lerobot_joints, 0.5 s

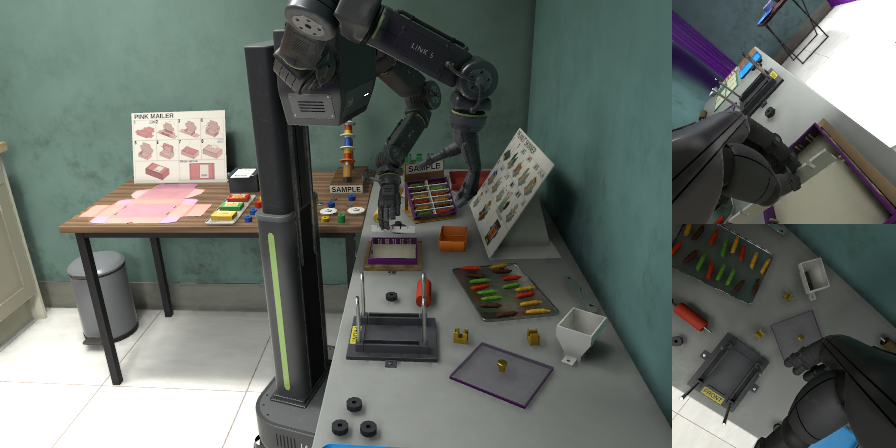R joints -42 129 21 99 119 -68 12, 421 -360 376, -70 -12 -71, 70 13 -71, 81, tips 13 -10 103, 18 89 104, 3 90 105, -11 90 102, -24 88 86. L joints 34 52 -114 125 -17 -31 43, 166 65 91, 6 -10 -99, -21 97 -11, 0, tips 13 -35 104, 21 -44 105, 6 -45 105, -8 -36 47, -18 -35 43. Torso joints 833. Base. Camera 649 -1371 716, -38 85 -37, 92 38 -6
{"right_j1.pos": -42.4, "right_j2.pos": 129.4, "right_j3.pos": 20.7, "right_j4.pos": 99.1, "right_j5.pos": 119.1, "right_j6.pos": -67.8, "right_j7.pos": 12.3, "right_grip.pos": 100, "right_thumb_x.pos": 12.5, "right_thumb_y.pos": -10.4, "right_thumb_z.pos": 103.3, "right_index_x.pos": 17.8, "right_index_y.pos": 89.0, "right_index_z.pos": 104.3, "right_middle_x.pos": 3.3, "right_middle_y.pos": 89.6, "right_middle_z.pos": 105.3, "right_ring_x.pos": -10.6, "right_ring_y.pos": 89.9, "right_ring_z.pos": 102.2, "right_little_x.pos": -23.7, "right_little_y.pos": 87.8, "right_little_z.pos": 85.8, "left_j1.pos": 34.0, "left_j2.pos": 52.2, "left_j3.pos": -113.8, "left_j4.pos": 125.3, "left_j5.pos": -17.2, "left_j6.pos": -31.2, "left_j7.pos": 43.2, "left_grip.pos": 0, "left_thumb_x.pos": 13.2, "left_thumb_y.pos": -35.2, "left_thumb_z.pos": 103.9, "left_index_x.pos": 21.4, "left_index_y.pos": -43.6, "left_index_z.pos": 104.8, "left_middle_x.pos": 6.1, "left_middle_y.pos": -45.0, "left_middle_z.pos": 105.2, "left_ring_x.pos": -8.5, "left_ring_y.pos": -36.1, "left_ring_z.pos": 47.1, "left_little_x.pos": -18.1, "left_little_y.pos": -34.6, "left_little_z.pos": 42.9, "t1.pos": 833.1, "forward.pos": 0.0, "left.pos": 0.0, "turn_left.pos": 0.0}

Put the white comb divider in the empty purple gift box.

{"right_j1.pos": -42.4, "right_j2.pos": 129.4, "right_j3.pos": 20.7, "right_j4.pos": 99.0, "right_j5.pos": 119.1, "right_j6.pos": -67.8, "right_j7.pos": 12.3, "right_grip.pos": 100, "right_thumb_x.pos": 12.5, "right_thumb_y.pos": -10.3, "right_thumb_z.pos": 103.3, "right_index_x.pos": 17.8, "right_index_y.pos": 89.0, "right_index_z.pos": 104.3, "right_middle_x.pos": 3.3, "right_middle_y.pos": 89.6, "right_middle_z.pos": 105.3, "right_ring_x.pos": -10.6, "right_ring_y.pos": 89.9, "right_ring_z.pos": 102.2, "right_little_x.pos": -23.7, "right_little_y.pos": 87.8, "right_little_z.pos": 85.8, "left_j1.pos": 31.3, "left_j2.pos": 48.5, "left_j3.pos": -110.4, "left_j4.pos": 120.0, "left_j5.pos": -18.5, "left_j6.pos": -30.8, "left_j7.pos": 46.5, "left_grip.pos": 0, "left_thumb_x.pos": 18.8, "left_thumb_y.pos": -65.4, "left_thumb_z.pos": 86.8, "left_index_x.pos": 15.4, "left_index_y.pos": -27.6, "left_index_z.pos": 95.8, "left_middle_x.pos": 4.1, "left_middle_y.pos": -28.0, "left_middle_z.pos": 94.2, "left_ring_x.pos": -8.7, "left_ring_y.pos": -35.5, "left_ring_z.pos": 46.7, "left_little_x.pos": -17.5, "left_little_y.pos": -33.8, "left_little_z.pos": 43.5, "t1.pos": 833.1, "forward.pos": 0.0, "left.pos": -0.1, "turn_left.pos": 0.0}
